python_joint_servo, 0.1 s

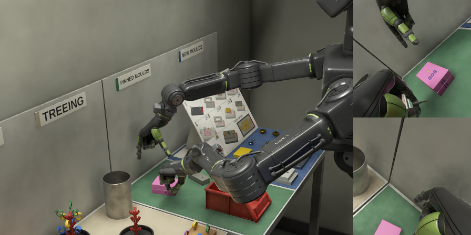R joints 76 8 -82 51 63 -62 54, 646 -9 121, -20 21 -96, 97 -6 -22, 70, tips 15 -11 123, 15 105 124, 7 44 74, -10 40 66, -22 39 60. L joints 60 39 -87 98 20 -45 62, 553 96 57, 22 -7 -97, -90 37 -23, 0, tips 15 -37 124, 16 -58 125, 7 -45 63, -10 -43 56, -22 -41 51. Torso joints 467. Base. Camera 125 1388 847, 27 -89 -37, -96 -28 -4
right.servo_j([1.335, 0.135, -1.423, 0.883, 1.105, -1.089, 0.942])
right.gripper.move(0.070)
right.move_thumb(0.015, -0.011, 0.123)
right.move_index(0.015, 0.105, 0.124)
right.move_middle(0.007, 0.044, 0.074)
right.move_ring(-0.010, 0.040, 0.066)
right.move_little(-0.022, 0.039, 0.060)
left.servo_j([1.046, 0.673, -1.511, 1.709, 0.343, -0.793, 1.080])
left.gripper.move(0.000)
left.move_thumb(0.015, -0.037, 0.124)
left.move_index(0.016, -0.058, 0.125)
left.move_middle(0.007, -0.045, 0.063)
left.move_ring(-0.010, -0.043, 0.056)
left.move_little(-0.022, -0.041, 0.051)
torso.move(0.467)
base.move(0.000, 0.000, 0.000)

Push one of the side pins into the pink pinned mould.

right.gripper.move(0.071)
right.move_middle(0.007, 0.043, 0.073)
right.move_little(-0.021, 0.039, 0.059)
left.servo_j([1.034, 0.678, -1.474, 1.636, 0.467, -0.714, 1.109])
left.move_thumb(0.016, -0.047, 0.121)
left.move_index(0.018, -0.048, 0.122)
left.move_ring(-0.010, -0.044, 0.055)
left.move_little(-0.021, -0.041, 0.051)
